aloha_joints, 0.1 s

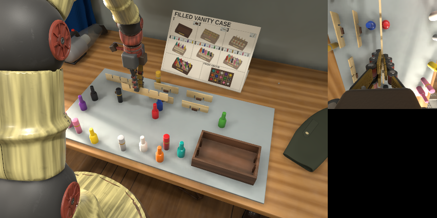R joints -19 32 28 84 1 36 102, 617 207 147, 1 1 -100, -99 -11 -1, 3. Torso joints 316. Base. Camera -22 -247 820, 61 32 -72, 45 -89 -1
[-0.335, 0.552, 0.490, 1.459, 0.014, 0.621, 1.788, 0.02, 0.316, 0.000, 0.000, 0.000]

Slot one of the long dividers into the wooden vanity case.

[-0.257, 0.493, 0.521, 1.532, 0.005, 0.584, 1.717, 0.00, 0.316, 0.000, 0.000, 0.000]
